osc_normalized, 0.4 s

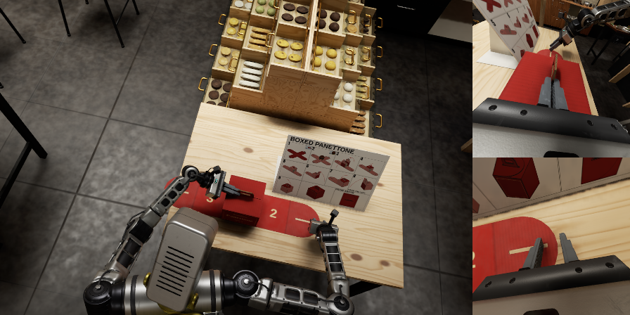R 330 -602 25, 55 -17 -82, -30 -95 0, 33. L 440 -246 140, -28 -88 -37, -95 30 0, 4. Base. Camera -117 -75 1539, 45 -12 -88, -9 -99 8

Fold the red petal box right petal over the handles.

[0.005, 0.004, -0.063, 0.000, 0.000, 0.000, 0.40, 0.000, -0.003, 0.001, 0.000, 0.000, 0.000, 0.89, 0.000, 0.000, 0.000]
